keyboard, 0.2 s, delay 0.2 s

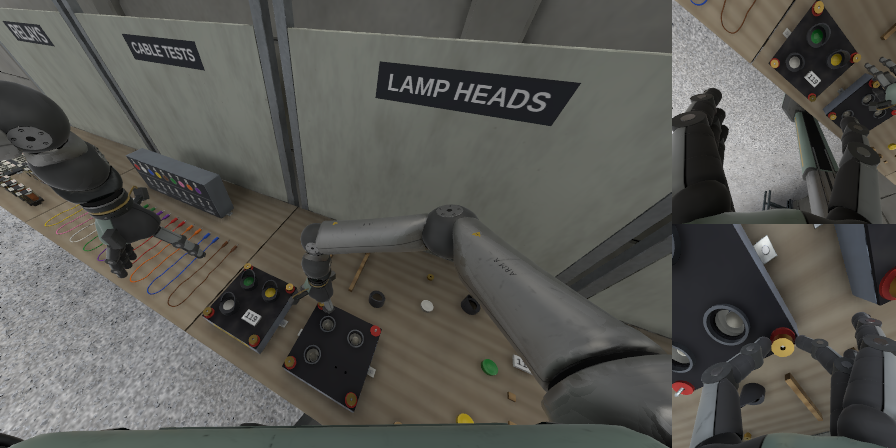R -48 717 323, 0 100 0, -62 0 78, 26, tips 0 -23 145, 23 79 145, 0 20 147, -23 78 145. L -382 411 286, 0 100 -1, 98 0 18, 126, tips 0 76 145, 23 -74 147, 0 -74 147, -23 -74 147. Base. Camera 800, 0 73 69, 100 0 0

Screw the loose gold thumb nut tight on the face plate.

R> q23 z6 thumb 0 2 1 index 0 14 -8 ring 0 16 -10
